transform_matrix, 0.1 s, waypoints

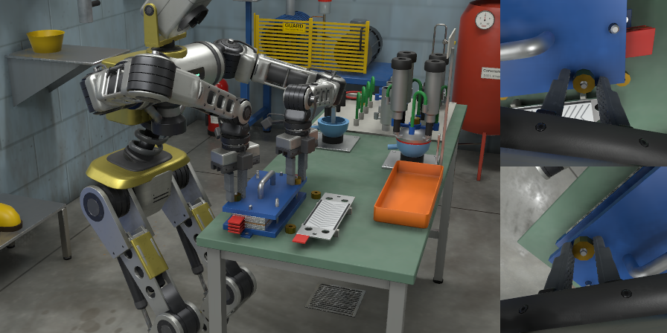R 312 -67 57, 0 0 -100, 21 98 0, 25. L 369 106 59, 0 0 -100, 9 100 0, 34. Base. Camera 1244 -1232 708, -57 74 -36, 80 61 0
right matrix: -0.977 0.214 0.000 0.312 0.214 0.977 -0.003 -0.067 0.000 -0.003 -1.000 0.057; gripper: 0.025
left matrix: -0.996 0.086 0.002 0.369 0.086 0.996 0.000 0.106 -0.002 0.000 -1.000 0.059; gripper: 0.034
base: 0.000 0.000 0.000

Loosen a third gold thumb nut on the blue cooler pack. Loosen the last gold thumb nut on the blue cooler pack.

right matrix: -0.380 0.925 -0.002 0.312 0.925 0.380 0.000 -0.067 0.001 -0.002 -1.000 0.058; gripper: 0.033
left matrix: -0.502 0.865 0.002 0.369 0.865 0.502 -0.003 0.106 -0.003 0.000 -1.000 0.058; gripper: 0.033
